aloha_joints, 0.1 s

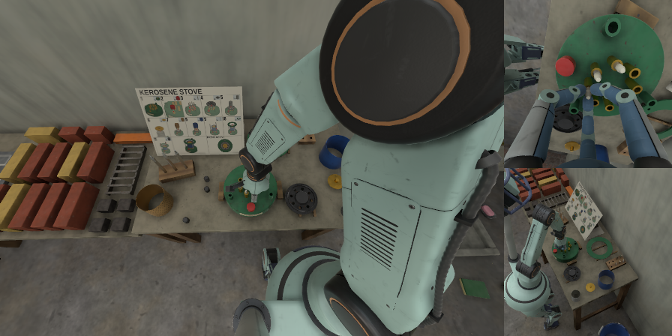R joints -34 21 134 -8 19 47, 270 199 113, -1 2 -100, 100 -10 -1, 9, tips 0 -12 146, 12 6 146, -11 6 147. Torso joints 294. Base. Head 0 62. Camera 35 210 747, 46 0 -89, 0 -100 0
[-0.592, 0.372, 2.345, -0.138, 0.328, 0.817, 0.07, 0.000, -0.012, 0.146, 0.012, 0.006, 0.146, -0.011, 0.006, 0.147, 0.294, 0.000, 0.000, 0.000, 0.001, 1.088]

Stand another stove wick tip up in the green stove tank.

[-0.592, 0.372, 2.345, -0.139, 0.326, 0.817, 0.16, 0.000, -0.019, 0.146, 0.016, 0.009, 0.146, -0.017, 0.010, 0.147, 0.294, 0.000, 0.000, 0.000, -0.001, 1.085]
